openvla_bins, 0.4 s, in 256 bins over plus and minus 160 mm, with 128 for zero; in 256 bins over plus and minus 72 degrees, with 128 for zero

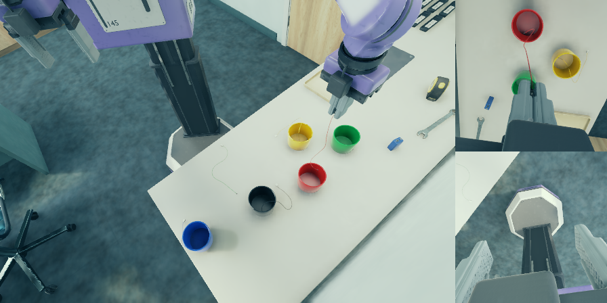R -329 -198 500, 13 50 86, -99 7 11, 94. L 234 -89 509, 13 50 86, -61 -64 46, 5. Camera 735, -13 -50 -86

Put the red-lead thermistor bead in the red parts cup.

128 128 128 128 128 128 255 126 129 138 128 127 126 0
